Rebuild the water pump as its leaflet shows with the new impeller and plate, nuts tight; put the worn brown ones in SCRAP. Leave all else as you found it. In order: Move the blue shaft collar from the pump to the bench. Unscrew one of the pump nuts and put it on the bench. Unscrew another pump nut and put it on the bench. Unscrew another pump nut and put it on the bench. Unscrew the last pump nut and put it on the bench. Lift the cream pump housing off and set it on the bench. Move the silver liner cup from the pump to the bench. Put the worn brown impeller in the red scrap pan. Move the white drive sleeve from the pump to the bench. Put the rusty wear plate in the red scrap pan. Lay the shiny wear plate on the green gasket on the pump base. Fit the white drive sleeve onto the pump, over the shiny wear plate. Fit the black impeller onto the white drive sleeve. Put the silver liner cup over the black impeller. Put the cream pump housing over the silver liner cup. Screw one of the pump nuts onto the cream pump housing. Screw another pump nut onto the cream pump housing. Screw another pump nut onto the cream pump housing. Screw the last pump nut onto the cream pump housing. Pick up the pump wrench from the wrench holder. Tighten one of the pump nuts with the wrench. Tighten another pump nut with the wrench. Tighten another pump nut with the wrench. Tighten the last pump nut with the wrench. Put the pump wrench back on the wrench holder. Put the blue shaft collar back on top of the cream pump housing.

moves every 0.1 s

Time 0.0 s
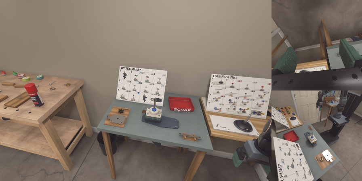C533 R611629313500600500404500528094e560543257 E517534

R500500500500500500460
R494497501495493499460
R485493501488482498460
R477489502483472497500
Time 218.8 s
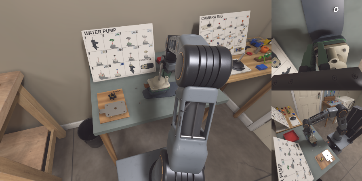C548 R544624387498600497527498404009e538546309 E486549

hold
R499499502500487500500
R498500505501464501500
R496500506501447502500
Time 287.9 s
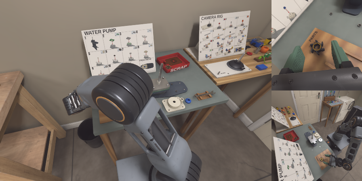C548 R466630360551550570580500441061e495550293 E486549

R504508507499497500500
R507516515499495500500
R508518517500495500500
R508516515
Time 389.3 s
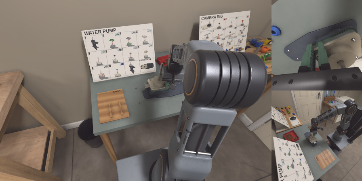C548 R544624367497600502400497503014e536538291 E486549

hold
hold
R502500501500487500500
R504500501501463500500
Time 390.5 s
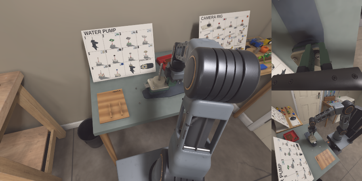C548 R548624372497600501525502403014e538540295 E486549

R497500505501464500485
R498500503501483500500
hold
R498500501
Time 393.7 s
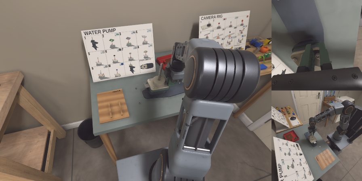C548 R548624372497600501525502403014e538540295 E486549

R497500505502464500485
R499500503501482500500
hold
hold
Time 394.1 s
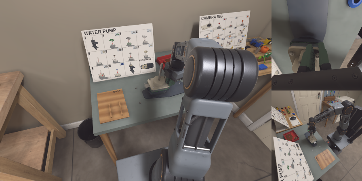C548 R547624373497600502548503412010e538540296 E486549

hold
hold
R499500498499514501500
R500500495498538501500
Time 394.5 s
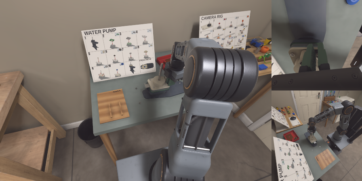C548 R548624372497600501535502406009e538540296 E486549

R500500493498555501500
R498500492498561501500
R497500493498562501500
R495500493498563501500
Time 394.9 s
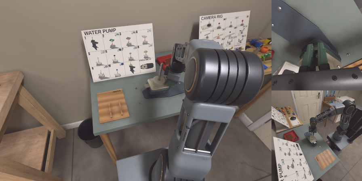C548 R547624369497600501452500412009e537539293 E486549

R494500495498563502500
R493500496498563502500
R493500498498558502500
R493500500498551501500
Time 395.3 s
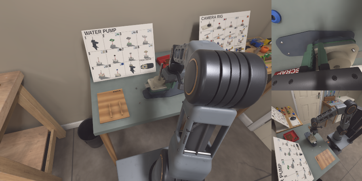C548 R545624367497600501402498478009e537539291 E486549

R495500501499537501510
R497500502500519501506
R499500502
hold
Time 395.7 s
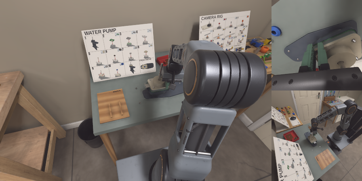C548 R544624367497600501400497503013e536539291 E486549

hold
hold
R501500501500487500500
R504500502501464500500
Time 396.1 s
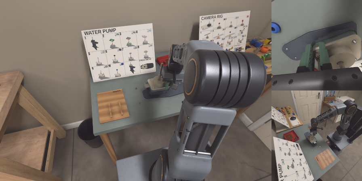C548 R544624368497600501401497489014e536539291 E486549

R506500502502446500500
R507500503502440499500
R506500505502439499500
R505500506502438499500
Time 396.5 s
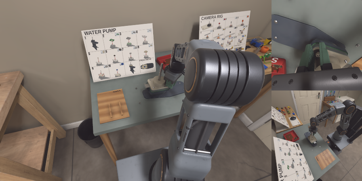C548 R547624369497600501444499417015e537539293 E486549

R503500506502438499500
R502501507502439499500
R500500507502443500500
R497500507502449500500
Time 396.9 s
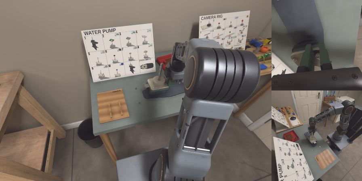C548 R548624372496600501525502403014e538540295 E486549

R497500505502464499485
R498500503501483499500
R498500501500495500500
R498500501
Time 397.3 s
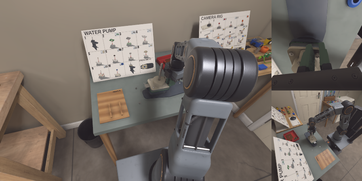C548 R547624373497600501548503412010e538540296 E486549

hold
hold
R500500498500514500500
R500500495499537501500
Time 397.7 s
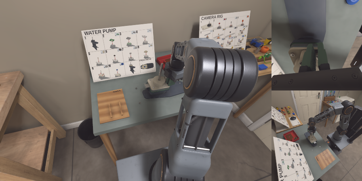C548 R548624372497600501535502406009e538540296 E486549

R500500493498555501500
R499500492498562501500
R497500493498563501500
R495500493498562501500
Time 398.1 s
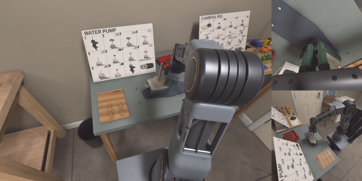C548 R547624369497600502451500413009e537539293 E486549

R494500495498562502500
R493500496498562502500
R493500498498558502500
R493500500498551501500
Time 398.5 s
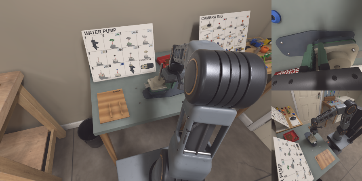C548 R545624367497600501402498479009e537539291 E486549

R495500501499537501500
R498500501500518501500
R499500501500506501500
hold
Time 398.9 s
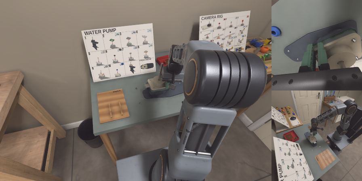C548 R544624367497600501400497503009e536539291 E486549

hold
hold
R500500501500500500510
R500500501500500500506
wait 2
R500500501
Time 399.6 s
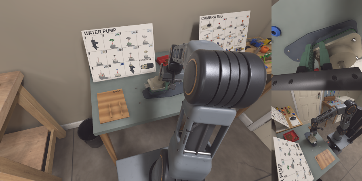C548 R544624367497600501400497503015e536539291 E486549

hold
R502500501501487500500
R505500502502463500500
R506500502502446499500
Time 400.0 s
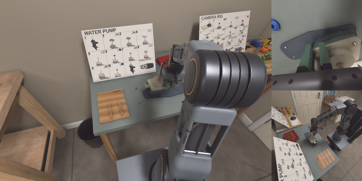C548 R545624368497600502402497480015e537539291 E486549

R506500503502440499500
R506500505502439499500
R505500506502438499500
R503500507502438499500
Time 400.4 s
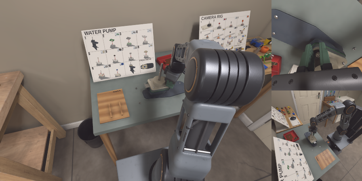C548 R547624369497600501453500412015e537539293 E486549

R502500507502439499500
R500500507502442499500
R497500507502449499500
R497500505502464499485
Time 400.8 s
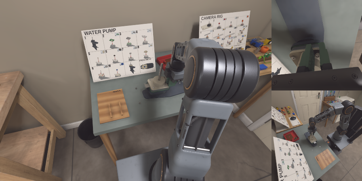C548 R548624372497600501533502406014e538540296 E486549

R498500503501483500500
hold
R498500501
R499500501500500500500
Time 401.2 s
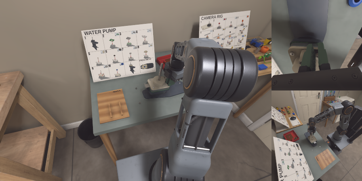C548 R547624373497600501547503412010e538540296 E486549

hold
R500500498500514500500
R500500495499537501500
R500500493498555501500
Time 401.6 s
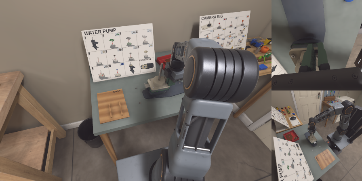C548 R548624372497600502526502403009e538540295 E486549

R499500492498561501500
R497500493498562501500
R496500494498562502500
R494500495498562502500
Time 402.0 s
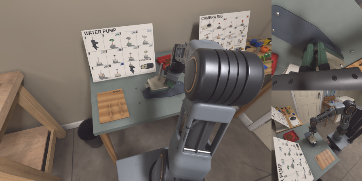C548 R547624369497600502442500419009e537539293 E486549

R493500496498562502500
R493500498498558501500
R493500499498551501500
R495500501499537501510
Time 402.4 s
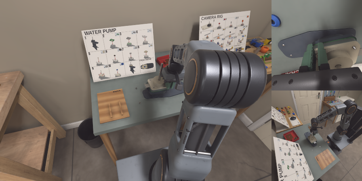C548 R545624367498600501401498487009e536539291 E486549

R498500501500518501506
R499500501500505501500
R500500501
R501500501500487501500
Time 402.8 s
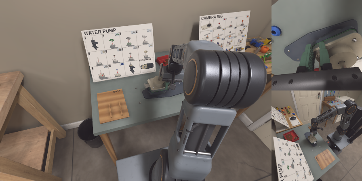C548 R544624367497600501400497503015e536539291 E486549

R504500502501463500500
R506500502502445499500
R506500503502440499500
R506500504502439499500
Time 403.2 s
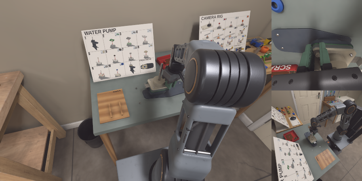C548 R546624368497600501420498440015e537539292 E486549

R505500506502439499500
R503500507502438499500
R502500507502438499500
R500500507502442499500
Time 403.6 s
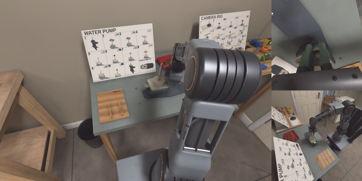C548 R548624371497600501496501400014e537540295 E486549

R497500507502450499500
R497500505502464500485
R498500503501482500500
hold
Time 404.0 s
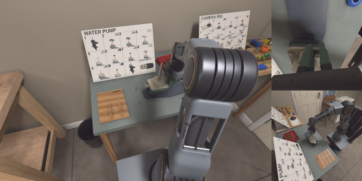C548 R547624373497600501547503412013e538540296 E486549

hold
hold
hold
R500500498500514501500
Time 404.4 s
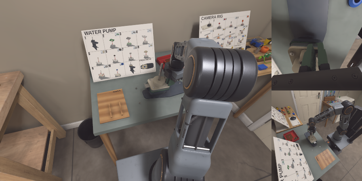C548 R547624373497600501546502411009e538540296 E486549

R501500495499538501500
R500500493498555501500
R499500492498561501500
R497500493498562501500
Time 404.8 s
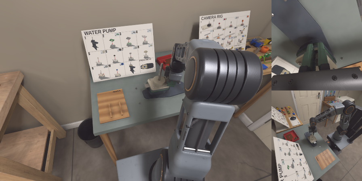C548 R548625370497600502472501404009e537539294 E486549

R496500493498562502500
R494500495498562502500
R493500496497562502500
R493500498497558502500
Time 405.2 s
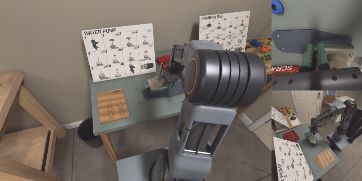C548 R546625368497600501408498462009e537539292 E486549

R494500499498551501500
R495500500499536501510
R498500501500518501506
hold
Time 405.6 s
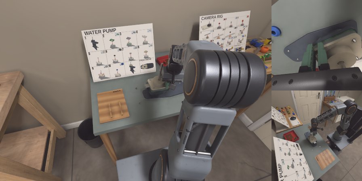C548 R544625367497600501400497503010e536539291 E486549

hold
hold
hold
R501500501500487500500
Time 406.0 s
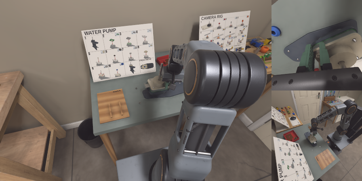C548 R544625367497600502400497502015e536539291 E486549

R504500502501463499500
R506500502502445499500
R507500503502439499500
R506500504502439499500
